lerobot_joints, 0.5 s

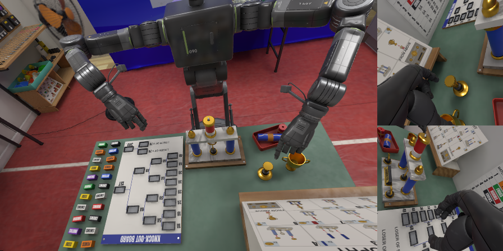R joints 118 73 -111 112 108 -56 -14, 422 -269 1132, 0 1 -100, 64 76 1, 38, tips 15 20 124, 23 73 125, 6 73 125, -10 40 66, -21 39 59. L joints 105 57 -119 94 108 -38 -18, 516 261 1023, 0 0 -100, -71 70 0, 62, tips 15 6 124, 15 -99 125, 6 -44 74, -10 -40 66, -22 -39 60. Torso joints 380. Base. Camera 831 22 1641, -59 -15 -80, 0 98 -18
{"right_j1.pos": 118.4, "right_j2.pos": 72.8, "right_j3.pos": -110.9, "right_j4.pos": 112.3, "right_j5.pos": 108.4, "right_j6.pos": -56.3, "right_j7.pos": -14.1, "right_grip.pos": 39, "right_thumb_x.pos": 14.9, "right_thumb_y.pos": 20.3, "right_thumb_z.pos": 123.9, "right_index_x.pos": 23.4, "right_index_y.pos": 73.2, "right_index_z.pos": 125.0, "right_middle_x.pos": 6.5, "right_middle_y.pos": 73.2, "right_middle_z.pos": 125.0, "right_ring_x.pos": -9.9, "right_ring_y.pos": 40.1, "right_ring_z.pos": 65.7, "right_little_x.pos": -21.0, "right_little_y.pos": 39.2, "right_little_z.pos": 59.4, "left_j1.pos": 105.2, "left_j2.pos": 57.3, "left_j3.pos": -118.8, "left_j4.pos": 93.9, "left_j5.pos": 108.3, "left_j6.pos": -37.8, "left_j7.pos": -17.8, "left_grip.pos": 65, "left_thumb_x.pos": 15.0, "left_thumb_y.pos": 5.8, "left_thumb_z.pos": 124.3, "left_index_x.pos": 15.1, "left_index_y.pos": -99.2, "left_index_z.pos": 125.2, "left_middle_x.pos": 6.4, "left_middle_y.pos": -43.8, "left_middle_z.pos": 74.2, "left_ring_x.pos": -9.6, "left_ring_y.pos": -40.2, "left_ring_z.pos": 65.7, "left_little_x.pos": -21.7, "left_little_y.pos": -39.4, "left_little_z.pos": 59.8, "t1.pos": 380.0, "forward.pos": 0.0, "left.pos": 0.0, "turn_left.pos": 0.0}

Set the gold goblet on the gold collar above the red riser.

{"right_j1.pos": 118.3, "right_j2.pos": 72.9, "right_j3.pos": -110.9, "right_j4.pos": 112.3, "right_j5.pos": 108.3, "right_j6.pos": -56.1, "right_j7.pos": -14.2, "right_grip.pos": 39, "right_thumb_x.pos": 14.8, "right_thumb_y.pos": 20.4, "right_thumb_z.pos": 123.9, "right_index_x.pos": 23.4, "right_index_y.pos": 73.3, "right_index_z.pos": 125.0, "right_middle_x.pos": 6.0, "right_middle_y.pos": 72.7, "right_middle_z.pos": 124.9, "right_ring_x.pos": -10.0, "right_ring_y.pos": 40.0, "right_ring_z.pos": 65.5, "right_little_x.pos": -21.4, "right_little_y.pos": 39.2, "right_little_z.pos": 58.8, "left_j1.pos": 94.5, "left_j2.pos": 59.1, "left_j3.pos": -113.8, "left_j4.pos": 82.8, "left_j5.pos": 117.0, "left_j6.pos": -37.4, "left_j7.pos": -36.0, "left_grip.pos": 65, "left_thumb_x.pos": 14.9, "left_thumb_y.pos": 6.1, "left_thumb_z.pos": 124.0, "left_index_x.pos": 15.2, "left_index_y.pos": -99.3, "left_index_z.pos": 125.2, "left_middle_x.pos": 6.5, "left_middle_y.pos": -43.8, "left_middle_z.pos": 74.1, "left_ring_x.pos": -9.6, "left_ring_y.pos": -40.3, "left_ring_z.pos": 65.3, "left_little_x.pos": -21.6, "left_little_y.pos": -39.4, "left_little_z.pos": 59.8, "t1.pos": 381.1, "forward.pos": 0.0, "left.pos": 0.0, "turn_left.pos": 0.0}
